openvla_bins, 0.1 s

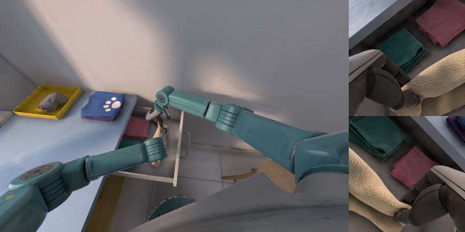R -90 53 701, 24 62 74, -97 8 24, 6, tips 14 29 126, 21 49 125, 4 50 127. L -110 190 604, 25 46 85, 96 -5 -26, 5, tips 16 -30 126, 20 -51 126, 5 -50 126. Base. Head -20 54. Camera 1246, 0 -58 -81

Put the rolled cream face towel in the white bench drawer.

124 129 130 128 125 130 0 128 128 128 128 128 128 128 128 128 124 129 130 128 126 130 0 128 128 128 128 128 128 128 128 128 128 128 128 128 128
